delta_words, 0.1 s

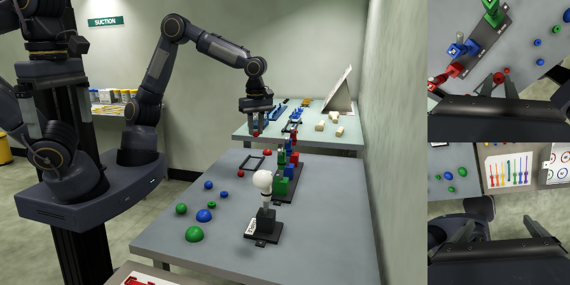R -301 135 567, 0 100 0, -39 0 -92, 110. L 138 303 1029, 0 100 0, -96 0 -27, 24. Base. Camera 1294, -1 31 95, 100 4 0

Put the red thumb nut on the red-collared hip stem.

R right 1 L right 51 up 16 away 31 ccw 21 close 24
